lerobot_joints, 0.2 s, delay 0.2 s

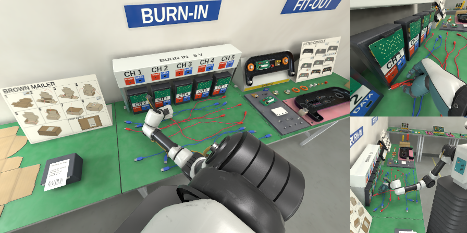R joints 12 14 76 -37 -69 130, 503 -468 34, 61 -20 -77, -32 -95 0, 12, tips 14 28 124, 15 66 126, 7 43 74, -10 40 66, -22 39 59. Torso joints 370. Base. Head -49 49. Camera 54 -63 688, 42 -50 -76, -75 -66 2
{"j1.pos": 12.1, "j2.pos": 13.7, "j3.pos": 76.1, "j4.pos": -36.9, "j5.pos": -68.6, "j6.pos": 130.3, "grip.pos": 12, "thumb_x.pos": 14.2, "thumb_y.pos": 27.9, "thumb_z.pos": 124.5, "index_x.pos": 15.2, "index_y.pos": 66.1, "index_z.pos": 125.8, "middle_x.pos": 6.7, "middle_y.pos": 43.3, "middle_z.pos": 73.8, "ring_x.pos": -10.0, "ring_y.pos": 40.3, "ring_z.pos": 65.9, "little_x.pos": -21.7, "little_y.pos": 39.0, "little_z.pos": 59.3, "t1.pos": 370.3, "forward.pos": 0.0, "left.pos": 0.0, "turn_left.pos": 0.0, "pan.pos": -48.8, "tilt.pos": 48.6}

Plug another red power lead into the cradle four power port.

{"j1.pos": 2.2, "j2.pos": 21.7, "j3.pos": 87.1, "j4.pos": -22.6, "j5.pos": -56.3, "j6.pos": 116.1, "grip.pos": 12, "thumb_x.pos": 14.4, "thumb_y.pos": 27.9, "thumb_z.pos": 124.5, "index_x.pos": 15.3, "index_y.pos": 66.0, "index_z.pos": 126.0, "middle_x.pos": 6.6, "middle_y.pos": 43.3, "middle_z.pos": 73.2, "ring_x.pos": -10.0, "ring_y.pos": 40.0, "ring_z.pos": 65.7, "little_x.pos": -21.4, "little_y.pos": 39.0, "little_z.pos": 58.7, "t1.pos": 370.3, "forward.pos": 0.2, "left.pos": 0.0, "turn_left.pos": 0.0, "pan.pos": -48.7, "tilt.pos": 48.6}
